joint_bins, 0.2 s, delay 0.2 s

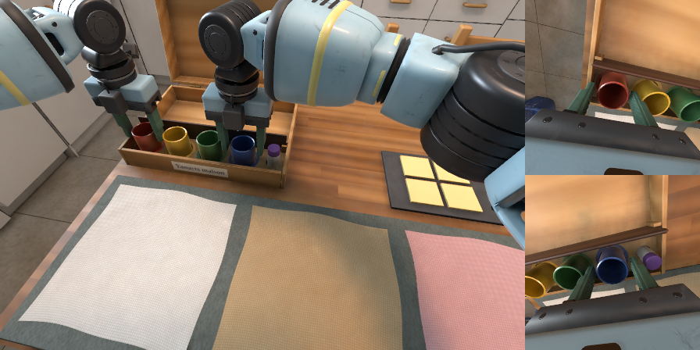R joints 130 -1 -92 60 94 -91 72, 595 40 68, 0 0 -100, -20 -98 0, 61. L joints 128 35 -88 73 91 -93 27, 638 251 67, 0 -1 -100, -20 -98 1, 62. Torso joints 260. Base. Head 0 50. Camera 235 0 406, 64 0 -77, 0 -100 0

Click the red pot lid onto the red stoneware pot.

137 130 136 128 132 116 126 153 137 126 134 128 132 115 131 150 128 128 128 128 128 128
